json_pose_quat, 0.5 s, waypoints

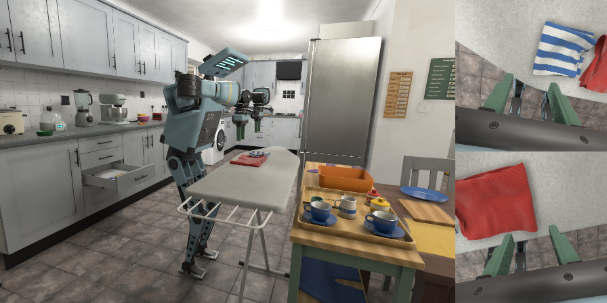R 371 -260 1026, 0 0 -100, 0 -100 0, 52. L 373 95 1031, 2 0 -100, 0 -100 0, 52. Base. Camera 734 -1431 1207, -34 92 -20, 94 35 3
{"right": {"position": [0.371, -0.260, 1.026], "rotation": [0.001, -1.000, 0.001, -0.002], "gripper": 0.052}, "left": {"position": [0.373, 0.095, 1.031], "rotation": [0.002, -1.000, 0.001, -0.009], "gripper": 0.052}, "base": [0.000, 0.000, 0.000]}

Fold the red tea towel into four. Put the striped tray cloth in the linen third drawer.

{"right": {"position": [0.369, -0.272, 1.030], "rotation": [-0.002, -1.000, 0.001, 0.000]}, "left": {"position": [0.371, 0.085, 1.031], "rotation": [0.005, -1.000, 0.001, -0.007]}}
